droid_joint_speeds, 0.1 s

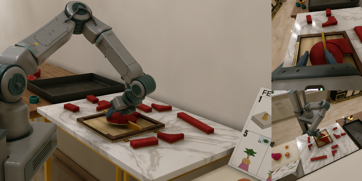R joints 20 59 -55 114 -97 -95 -165, 396 -291 59, 53 52 -67, 70 -72 0, 56. Torso joints 504. Base. Camera -892 -479 515, 96 8 -27, 9 -100 4

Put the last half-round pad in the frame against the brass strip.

[0.02, 0.05, 0.04, -0.01, 0.04, 0.02, -0.03, 0.53, 0.000, 0.000, 0.000, 0.00]
